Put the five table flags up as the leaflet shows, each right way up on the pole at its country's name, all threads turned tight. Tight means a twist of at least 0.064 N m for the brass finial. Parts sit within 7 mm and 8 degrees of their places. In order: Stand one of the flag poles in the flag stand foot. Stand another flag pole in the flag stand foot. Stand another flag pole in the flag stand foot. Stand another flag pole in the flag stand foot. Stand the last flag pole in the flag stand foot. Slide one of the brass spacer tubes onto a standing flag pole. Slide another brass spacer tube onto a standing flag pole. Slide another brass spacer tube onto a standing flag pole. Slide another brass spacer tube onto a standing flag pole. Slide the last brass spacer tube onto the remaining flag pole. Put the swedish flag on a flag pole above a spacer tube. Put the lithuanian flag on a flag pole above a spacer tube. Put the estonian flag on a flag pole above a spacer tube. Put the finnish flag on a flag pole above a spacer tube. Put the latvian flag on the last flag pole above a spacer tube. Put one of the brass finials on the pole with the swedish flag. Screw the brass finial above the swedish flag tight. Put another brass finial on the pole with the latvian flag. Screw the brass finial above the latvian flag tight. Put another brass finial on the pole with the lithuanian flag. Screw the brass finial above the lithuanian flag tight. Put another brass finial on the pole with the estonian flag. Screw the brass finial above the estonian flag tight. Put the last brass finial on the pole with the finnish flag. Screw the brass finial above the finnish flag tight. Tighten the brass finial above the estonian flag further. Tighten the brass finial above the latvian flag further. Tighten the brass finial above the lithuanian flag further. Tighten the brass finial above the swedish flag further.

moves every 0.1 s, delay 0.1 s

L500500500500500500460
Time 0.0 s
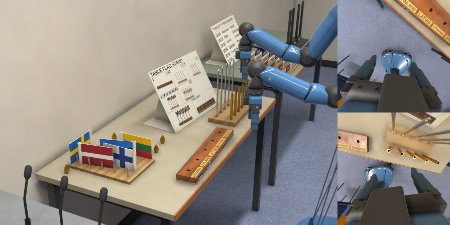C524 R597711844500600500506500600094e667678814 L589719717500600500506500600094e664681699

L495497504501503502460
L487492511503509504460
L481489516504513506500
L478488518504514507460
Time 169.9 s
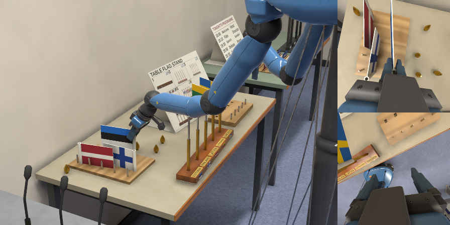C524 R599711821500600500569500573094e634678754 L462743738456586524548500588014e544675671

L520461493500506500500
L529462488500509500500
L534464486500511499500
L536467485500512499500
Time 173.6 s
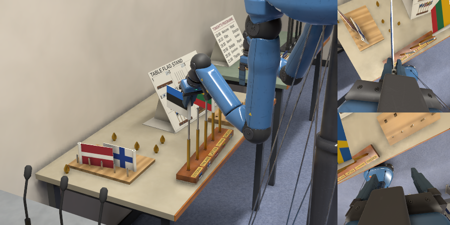C524 R599711822500600500569500573094e634678754 L522696713482587545592499540014e579687639

L500538499
L501536499
L501530500
L500522500
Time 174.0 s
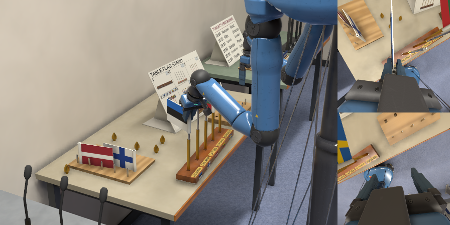C524 R599711821500600500569500573094e634678754 L522712713482587545592499540014e585687633

L500515500
L500508500
hold
hold
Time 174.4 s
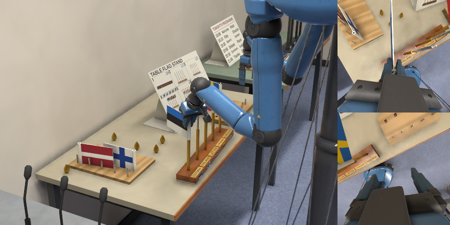C524 R599711822500600500569500573094e634678754 L522717713482587545592499540014e586687631

hold
L500500500500500500517
hold
hold
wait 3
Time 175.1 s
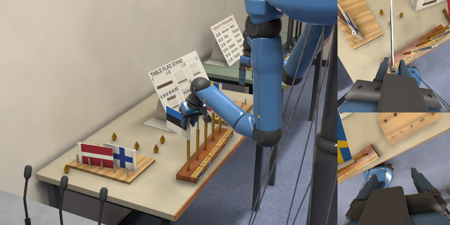C524 R599711822500600500569500573094e634678754 L522717713482587545592499540031e586687631

L500495500
L500484500
L500474500
L500470500
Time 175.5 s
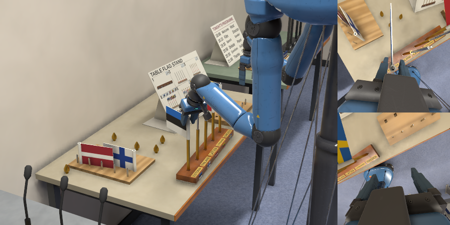C524 R599711821500600500569500573094e634678754 L522713713481587545592499540031e586687631

L500469500
L499468500
L493474500500497500500
L479489501500490499500
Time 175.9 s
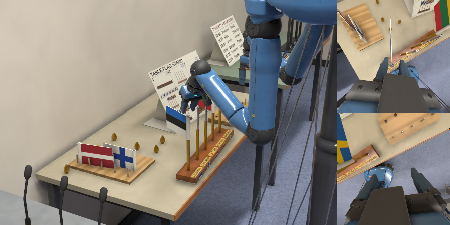C524 R599711822500600500569500573094e634678754 L521699713481587545592499540031e582687636

L466505503499486499500
L458520504499484499500
L456529503499483499500
L457535503498484499500
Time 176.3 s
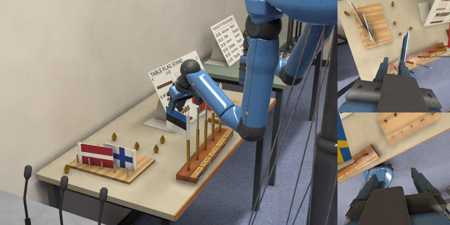C524 R599711822500600500569500573094e634678754 L506703714474588539581498559031e575687642

L459537504499485500500
L460537504499486500500
L461537504499487501500
L460538504500487502500
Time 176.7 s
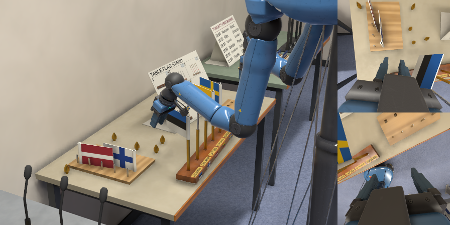C524 R599711822500600500569500573094e634678754 L488719716467589530566499575031e568687648

L460539504501488502500
L460538504501489503500
L463535503501490503500
L471528502501492503500
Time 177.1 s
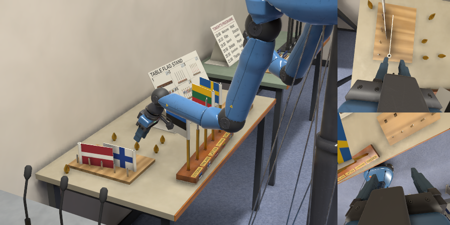C524 R599711822500600500569500573094e634678754 L470736717459588524551500586031e559684654

L480520501501495503500
L491510501
L498502500
L501499500
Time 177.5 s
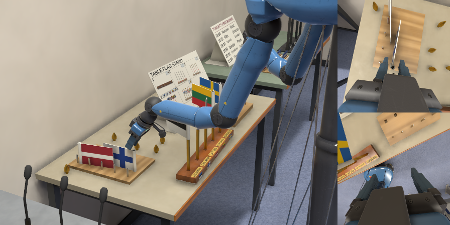C524 R599711822500600500569500573094e634678754 L463744718456587523546500589031e553682658

hold
hold
L500512500500499500500
L500524500
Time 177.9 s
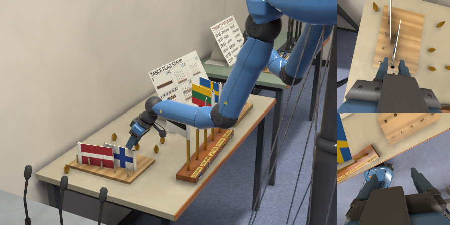C524 R599711821500600500569500573094e634678754 L463744718455586523546500589031e553682658

L500527500
L500525500
L500521500
L501515500
